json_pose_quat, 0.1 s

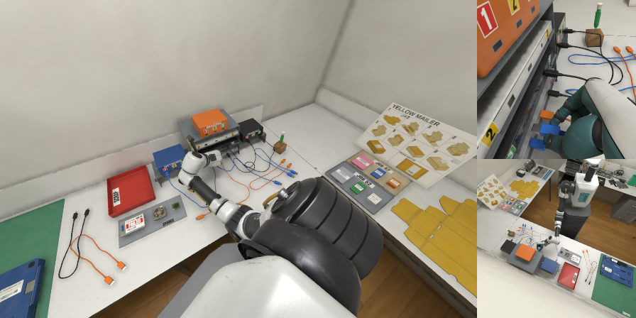R 522 -407 120, 57 -22 -79, -41 -91 -4, 3, tips 15 35 125, 15 59 126, 7 45 62, -10 43 56, -22 42 51. Base. Head -50 48. Camera 42 -64 748, 43 -51 -75, -77 -64 0
{"arm": {"position": [0.522, -0.407, 0.120], "rotation": [0.048, 0.924, -0.205, 0.319], "gripper": 0.003, "thumb": [0.015, 0.035, 0.125], "index": [0.015, 0.059, 0.126], "middle": [0.007, 0.045, 0.062], "ring": [-0.010, 0.043, 0.056], "little": [-0.022, 0.042, 0.051]}, "base": [0.000, 0.000, 0.000], "head": [-0.871, 0.838]}

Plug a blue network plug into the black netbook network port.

{"arm": {"position": [0.527, -0.408, 0.118], "rotation": [0.061, 0.916, -0.228, 0.323], "gripper": 0.000, "thumb": [0.017, 0.048, 0.121], "index": [0.017, 0.045, 0.122], "ring": [-0.010, 0.043, 0.057]}, "head": [-0.868, 0.839]}
